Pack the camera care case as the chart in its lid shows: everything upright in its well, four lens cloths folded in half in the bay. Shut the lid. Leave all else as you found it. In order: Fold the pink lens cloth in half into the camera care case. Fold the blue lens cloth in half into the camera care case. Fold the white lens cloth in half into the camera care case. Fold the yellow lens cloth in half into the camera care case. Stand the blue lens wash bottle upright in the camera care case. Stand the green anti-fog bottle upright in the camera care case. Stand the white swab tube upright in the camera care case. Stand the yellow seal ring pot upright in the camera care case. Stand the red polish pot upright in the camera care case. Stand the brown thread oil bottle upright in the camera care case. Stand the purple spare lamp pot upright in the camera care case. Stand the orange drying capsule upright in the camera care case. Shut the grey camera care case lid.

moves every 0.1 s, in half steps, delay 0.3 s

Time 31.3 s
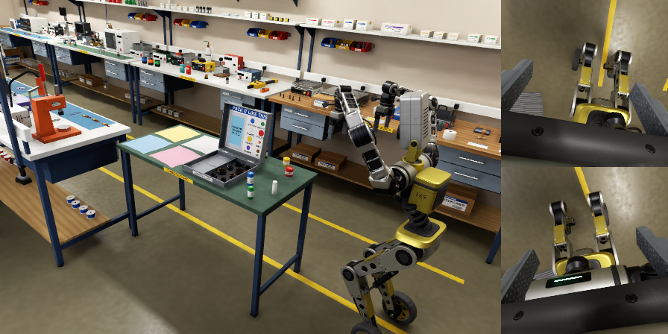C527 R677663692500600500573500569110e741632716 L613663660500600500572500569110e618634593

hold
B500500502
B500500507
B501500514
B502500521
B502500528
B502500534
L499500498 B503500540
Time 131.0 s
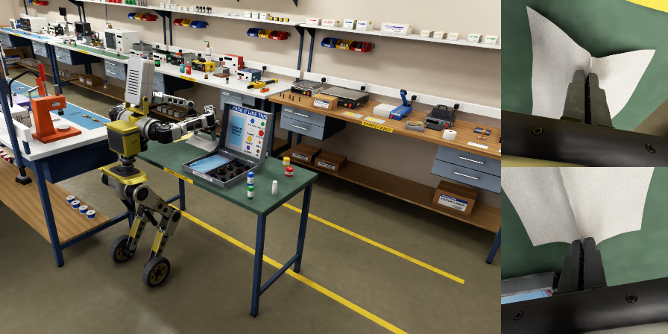C527 R447747836520597486559500581002e442689772 L411747863519597486559500581003e332681853

R484460485500506500500e504474489 L485460491501504502500
R476464476500508500500e511478480 L483464486501508502500
R466468463501512502500 L477468478502512504500
R456470452502518504500 L472470471503516503500e477468497
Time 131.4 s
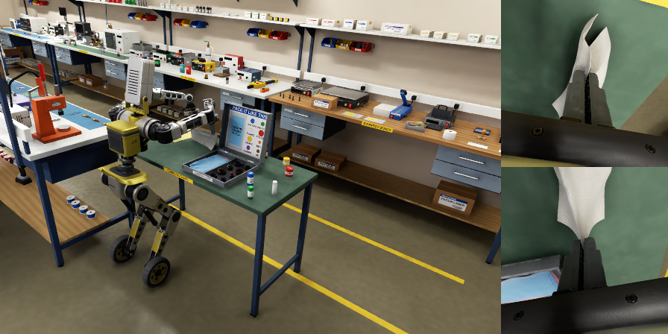C527 R445736835519597486560500580002e442683772 L409736862520597485560500580003e329675853

R448472443504520505500 L470472468504522505500
R445474437504522505500 L469474466504524505500
R447480441502524505500 L473480469504524505500
R448486449502524505500e515486469 L475486474504522505500
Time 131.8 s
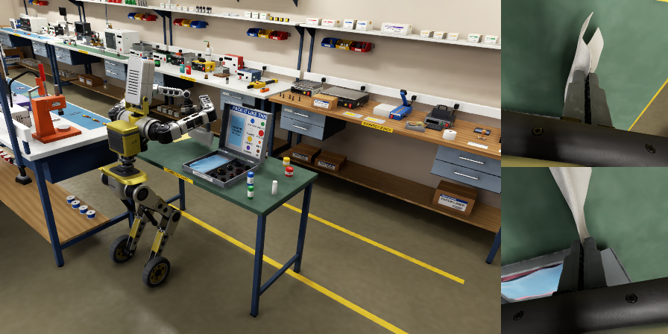C527 R438730828517597485567500575002e445678766 L405730858517597485566500575003e325669853

R451492454504526505500 L481492478504524505500
R452494456504526505500 L485492482504526505500
R451494459504528505500 L488494483506528504500
R447496460507532506500 L490496483507530506500
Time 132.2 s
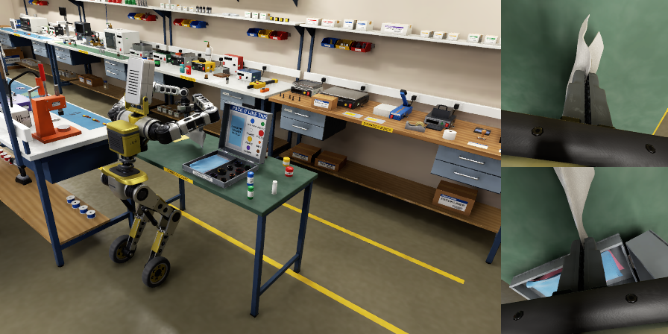C527 R425725815511599487580499561002e450675758 L398725850511599486580500560003e321665852

R446496463507532506500 L491496484507530506500
R451496465506530504500 L493496485508530503500e507488492
R455498472506528504500 L497496488507528501500
R461498476506524504500 L497498488505524502500
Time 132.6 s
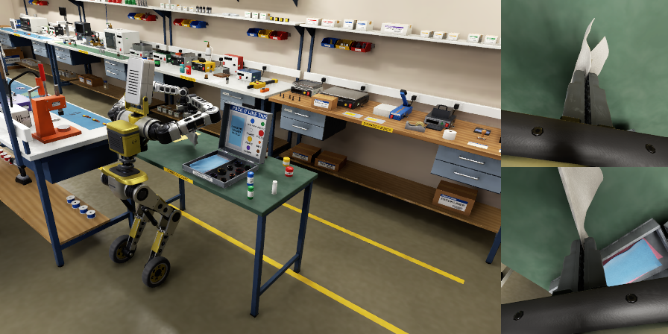C527 R414723806505599490591499541002e452674752 L396724846505599489591500541003e321664852

R473498484503518503500 L499500492505518502500
R482500489503510501500 L499500494505510502500
R491500495500504500500 L501498497503504501500
L500500500500502500500
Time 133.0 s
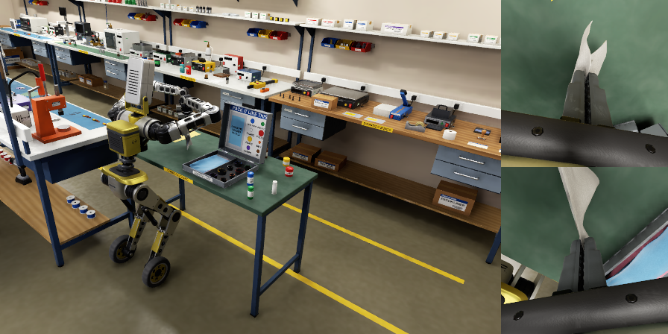C527 R405723800502600494597500523002e453672750 L395723844502600493597500523003e322662851

R500500500
hold
hold
hold
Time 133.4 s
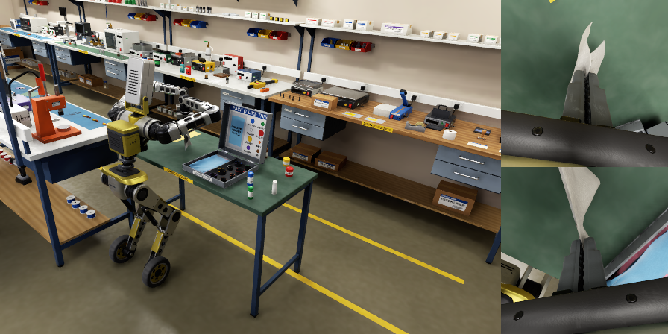C527 R404723799501600495598500520002e453672750 L395723843501600495598500519003e323662850

hold
hold
hold
hold
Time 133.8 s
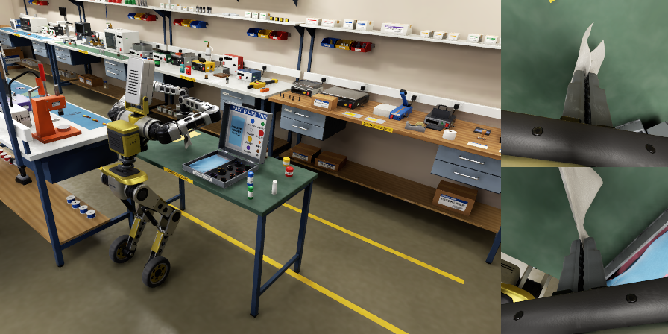C527 R404723799501600495598500520002e453672750 L395723843501600495598500519003e323662850

hold
hold
hold
hold
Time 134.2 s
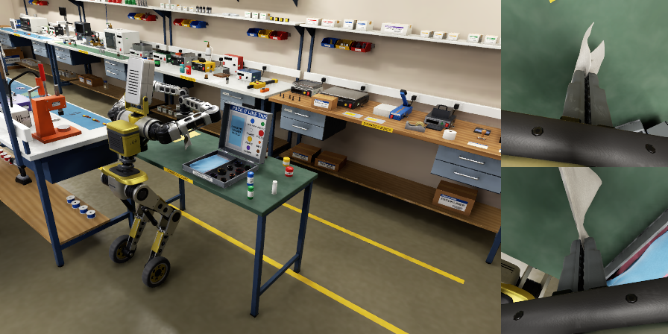C527 R404723799501600495598500520002e453672750 L395723843501600495598500519003e323662850

hold
B493500497
B480500490
B465501482
B453501476
L499498498 B445501472
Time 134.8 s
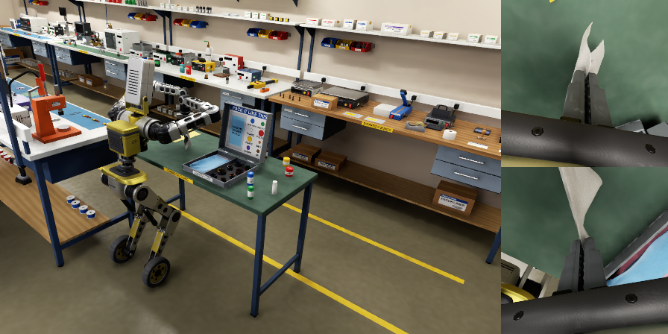C527 R404723799501600494598500520002e452672749 L395723843501600494598500519003e322662850

B442501469
R499500498500502500500 B442502469
B447502472
R500500500500500500500 B455501477
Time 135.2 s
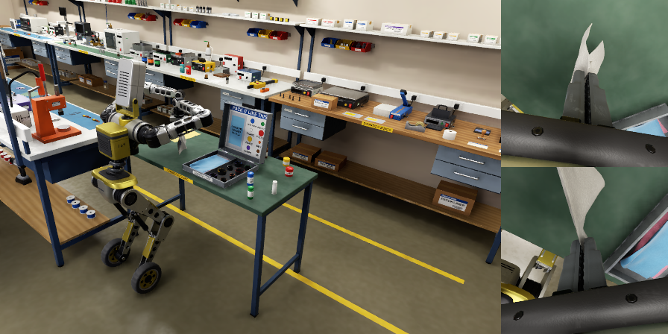C527 R395723779501600494599500513002e441672726 L389723823501600494599500512003e318662836

B467500483
L502502504 B482500490
B495500495
B501500489
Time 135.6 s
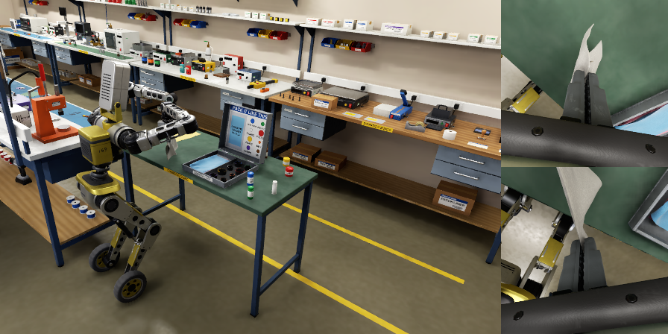C527 R384723758500600495600500505002e424672699 L382723802500600495600500505003e311662819

B502500476
B500500462
L501500497 B499500450
B499500441
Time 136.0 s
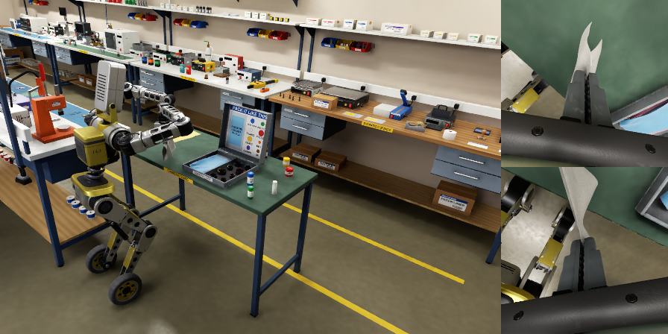C527 R381723750500600495600500501002e420672693 L380723795500600494600500501003e311662815

R501500497 B500500433
B500500428
B500500426
L500498500 B500500426
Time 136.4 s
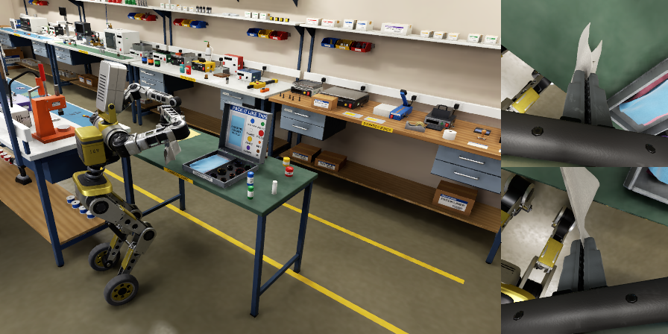C527 R385723741500600495599500489002e417672676 L390723785499600494599500489003e326662813

B500500429
B500500435
B500500443
B500500453
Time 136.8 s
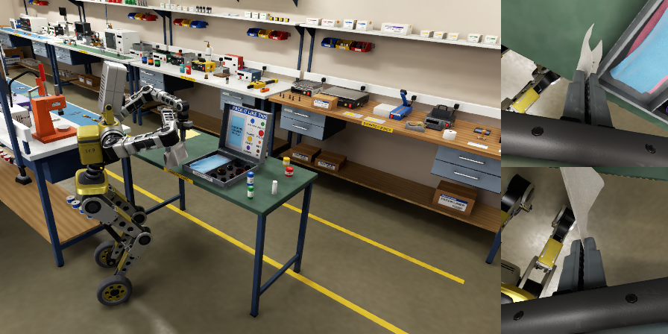C527 R391723720498600495594500465002e407672652 L406723762498600495594500465003e349662806

B500500464
B500500477
R501500502
Re498492501 L500500504 B508500503
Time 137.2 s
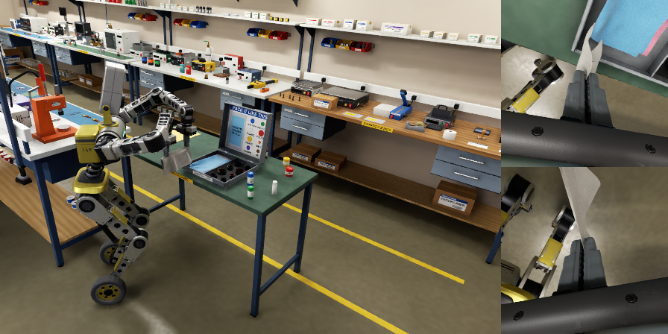C527 R391723704497600495586500449002e395672635 L414723743497600495586500449003e365662797

R499500503 B522500511
L503504503 B538501517
B549501521
B555501524
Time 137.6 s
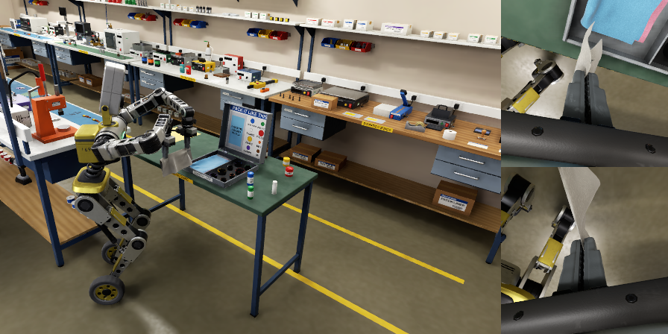C527 R392723701497600496584500446002e393671632 L416722739497600496584500446003e369662795

B556501525
B552501523
B543501519
B530501513
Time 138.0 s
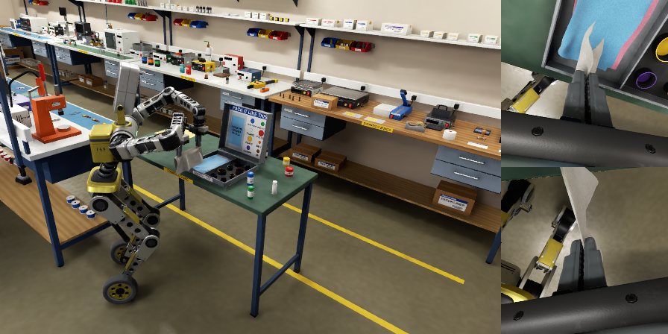C527 R411723711498600495587500451002e417671641 L433723750497600495587500451003e383662802

B514500507
hold
hold
hold
